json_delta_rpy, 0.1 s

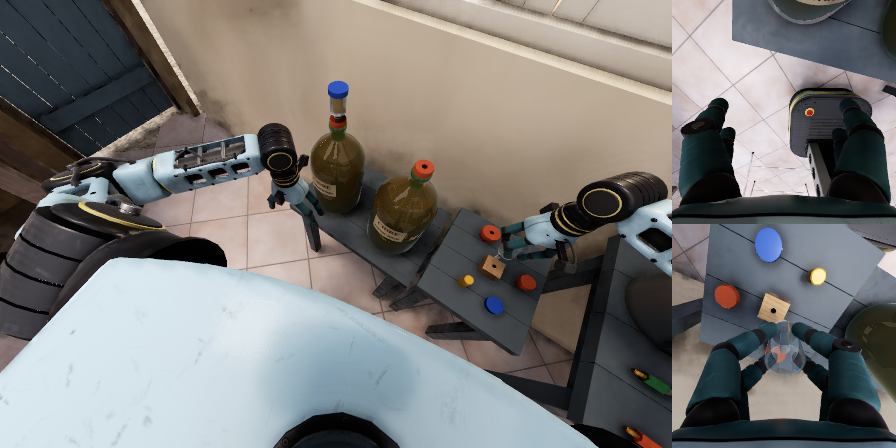R 460 -287 146, 1 0 -100, -21 98 0, 13, tips 19 -13 131, 19 16 131, -19 17 131, -19 -16 131. L 350 257 120, 0 0 -100, 0 -100 0, 112, tips 19 66 131, 19 -66 131, -19 -66 131, -19 66 131. Base. Camera 109 26 652, 41 19 -89, 42 -91 0

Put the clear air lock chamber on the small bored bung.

{"right": {"position": {"x": 1.4, "y": 15.4, "z": 16.0}, "grip": 0.00, "index": {"index_x": 0.0, "index_y": -1.0, "index_z": -0.5}, "middle": {"middle_x": 0.0, "middle_y": -1.0, "middle_z": 0.0}}}
